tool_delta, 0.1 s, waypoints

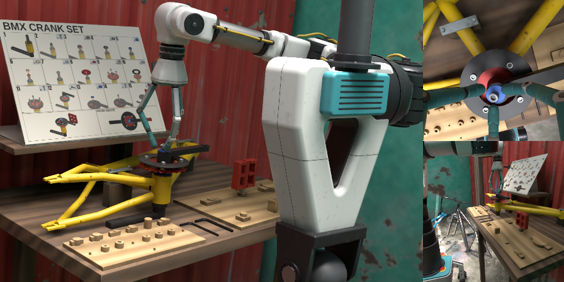R -78 349 1479, 0 100 0, 100 0 -2, 25, tips 0 -19 200, 16 10 199, -16 10 200. Base. Camera 531, 2 22 98, 99 -11 0

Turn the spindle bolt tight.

R500500500499499500489t500505500i496498500m505497500 B500500500
